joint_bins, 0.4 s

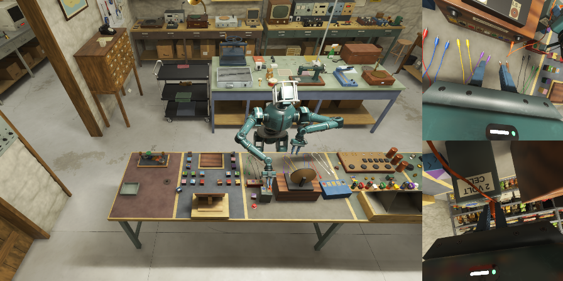R joints 88 35 -106 88 -152 51 -94, 672 -176 952, 84 0 -54, 1 100 1, 11. L joints 117 38 -103 127 -95 69 94, 405 72 1054, 40 -18 -90, 0 -98 20, 31. Torso joints 394. Base. Camera 1689 -624 2500, -71 -1 -71, 0 100 -2

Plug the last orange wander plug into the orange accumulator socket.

129 128 128 129 129 129 128 0 128 128 128 128 128 128 128 73 128 128 128 128
